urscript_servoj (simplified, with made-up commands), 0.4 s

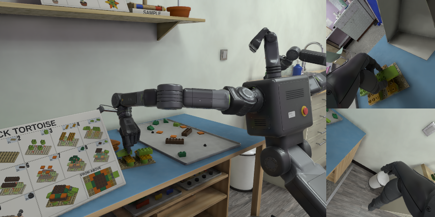R joints 68 124 -26 132 112 -66 24, 321 -387 1003, 0 0 -100, 100 0 0, 96, tips 15 -12 123, 21 106 124, 4 106 125, -13 107 122, -28 104 102. L joints 141 77 -142 76 91 -114 163, 341 623 807, 0 0 -100, 99 -16 0, 15, tips 15 -26 124, 15 -65 125, 6 -45 62, -10 -43 56, -22 -42 51. Torso joints 151. Base. Camera -657 1149 1254, 79 -57 -23, -58 -81 0
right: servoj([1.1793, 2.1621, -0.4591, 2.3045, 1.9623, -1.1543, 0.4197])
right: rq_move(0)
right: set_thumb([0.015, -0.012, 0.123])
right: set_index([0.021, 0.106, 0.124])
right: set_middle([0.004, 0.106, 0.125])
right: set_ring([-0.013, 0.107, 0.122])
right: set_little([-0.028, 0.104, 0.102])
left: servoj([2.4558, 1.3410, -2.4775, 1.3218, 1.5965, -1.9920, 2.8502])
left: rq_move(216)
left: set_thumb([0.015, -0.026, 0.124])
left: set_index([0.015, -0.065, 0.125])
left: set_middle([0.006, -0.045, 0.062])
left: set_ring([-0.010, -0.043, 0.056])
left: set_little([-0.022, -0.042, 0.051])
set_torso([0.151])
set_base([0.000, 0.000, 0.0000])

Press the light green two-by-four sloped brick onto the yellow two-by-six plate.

left: servoj([2.4451, 1.3439, -2.4788, 1.3231, 1.5912, -1.9784, 2.8420])
left: rq_move(255)
left: set_thumb([0.019, -0.059, 0.111])
left: set_index([0.021, -0.034, 0.112])
left: set_middle([0.006, -0.045, 0.063])
set_base([0.000, 0.000, -0.0003])
